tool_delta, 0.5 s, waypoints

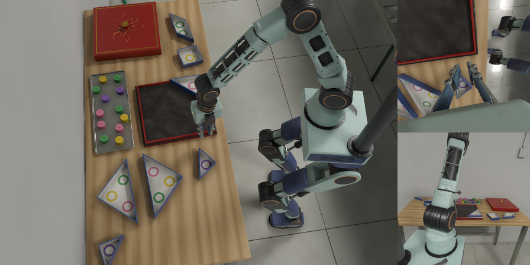R 16 1299 723, -1 100 0, 95 1 31, 22. Base. Camera 1378, -1 88 48, 100 1 0

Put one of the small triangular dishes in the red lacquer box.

R416492509500499443500
